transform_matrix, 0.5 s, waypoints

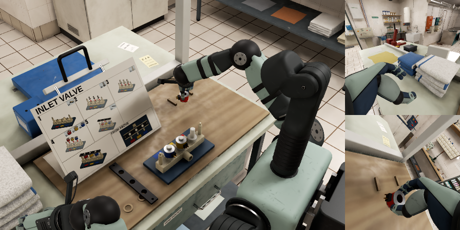R 571 -313 101, 1 0 -100, 37 -93 1, 29, tips 13 17 104, 20 59 105, 5 59 105, -9 36 47. L 480 440 268, 63 -31 -71, -45 -89 0, 44, tips 13 -11 104, 19 -67 105, 5 -68 105, -8 -33 56. Camera -71 648 1060, 43 -59 -68, -81 -59 0
right matrix: 0.930 0.369 0.007 0.571 0.369 -0.930 -0.004 -0.313 0.005 0.006 -1.000 0.101; gripper: 0.029; thumb: 0.013 0.017 0.104; index: 0.020 0.059 0.105; middle: 0.005 0.059 0.105; ring: -0.009 0.036 0.047
left matrix: 0.637 -0.449 0.626 0.480 -0.321 -0.893 -0.314 0.440 0.701 -0.001 -0.714 0.268; gripper: 0.044; thumb: 0.013 -0.011 0.104; index: 0.019 -0.067 0.105; middle: 0.005 -0.068 0.105; ring: -0.008 -0.033 0.056

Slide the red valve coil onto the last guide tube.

right matrix: 0.533 0.846 0.002 0.528 0.846 -0.533 0.001 -0.269 0.002 0.001 -1.000 0.131; gripper: 0.014; thumb: 0.015 0.031 0.101; index: 0.019 0.051 0.104; middle: 0.005 0.052 0.103; ring: -0.009 0.035 0.048
left matrix: 0.638 -0.449 0.626 0.481 -0.321 -0.894 -0.314 0.440 0.700 -0.001 -0.714 0.268; thumb: 0.013 -0.010 0.104
